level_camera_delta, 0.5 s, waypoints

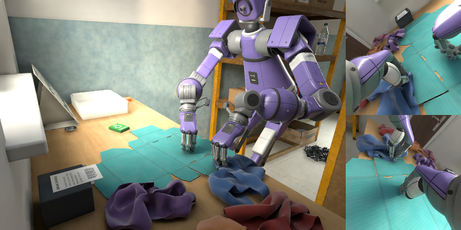R 78 399 763, 0 100 -3, -3 -3 -100, 0, tips 13 47 122, 21 48 124, 4 49 124, -13 51 122. L 164 386 647, 0 100 0, 74 0 68, 0, tips 18 -36 124, 21 -52 126, 6 -50 126, -13 -47 121. Base. Camera 1155, 1 33 94, 100 -2 0

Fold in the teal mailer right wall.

R498520504504500501500t506525487i498485492m501493496r500500500 L500492497500500501499t501469486i499519491m499509495r500499501 B500500500
